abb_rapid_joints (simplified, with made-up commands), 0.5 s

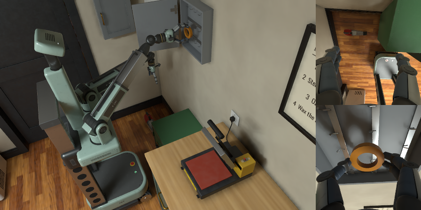R joints -22 121 220 -49 -42 41, 799 0 930, 99 -15 1, -1 -1 100, 71, tips 0 -48 145, 12 41 146, -12 41 146. L joints 20 90 213 0 -90 70, 644 387 354, 0 0 -100, 0 -100 0, 126, tips 0 75 145, 12 -74 147, -12 -74 147. Torso joints 637. Camera 132 -1337 1710, 21 70 -69, 92 -38 -11
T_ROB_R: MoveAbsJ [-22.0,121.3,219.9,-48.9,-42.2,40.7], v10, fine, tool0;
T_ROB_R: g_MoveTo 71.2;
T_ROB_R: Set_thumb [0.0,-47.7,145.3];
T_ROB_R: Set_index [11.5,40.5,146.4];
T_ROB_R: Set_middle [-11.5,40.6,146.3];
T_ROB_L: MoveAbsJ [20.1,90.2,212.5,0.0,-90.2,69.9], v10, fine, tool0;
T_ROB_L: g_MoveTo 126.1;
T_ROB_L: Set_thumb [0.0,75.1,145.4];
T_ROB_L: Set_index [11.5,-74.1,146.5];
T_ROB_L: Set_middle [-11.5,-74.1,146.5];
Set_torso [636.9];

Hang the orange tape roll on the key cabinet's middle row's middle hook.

T_ROB_R: MoveAbsJ [-20.3,119.3,261.1,-49.3,-39.8,41.2], v400, fine, tool0;
T_ROB_R: g_MoveTo 56.5;
T_ROB_R: Set_thumb [0.0,-10.2,137.5];
T_ROB_R: Set_index [11.5,9.6,140.1];
T_ROB_R: Set_middle [-11.5,9.7,139.4];
